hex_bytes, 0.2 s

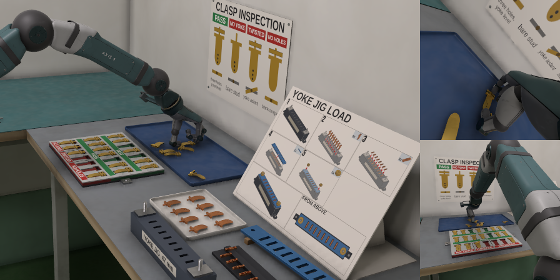R -28 671 1714, 3 100 -4, 84 0 54, 25, tips 17 19 106, 16 75 107, 6 44 69. Base. Camera 672, 2 35 94, 100 -6 0

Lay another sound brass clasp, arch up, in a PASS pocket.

8008007F9800800800E4C8008008008008008008008017E1800800800
